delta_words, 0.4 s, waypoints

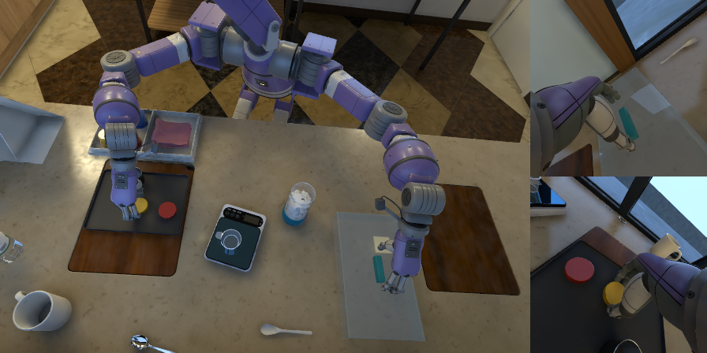R -303 827 361, 0 100 0, -4 0 -100, 46, tips 15 16 124, 24 76 125, 6 77 125, -10 40 65. L 379 747 177, 0 100 0, 4 0 100, 88, tips 15 5 124, 24 -98 126, 7 -98 125, -10 -40 66. Base. Camera 1697, 8 86 50, 100 -9 0

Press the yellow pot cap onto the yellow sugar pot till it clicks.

R left 10 up 70 away 20 close 17t504542486i498478495m499478493r500500496 L right 1 up 1 close 1t500500500i499500499r500500500 B500500500
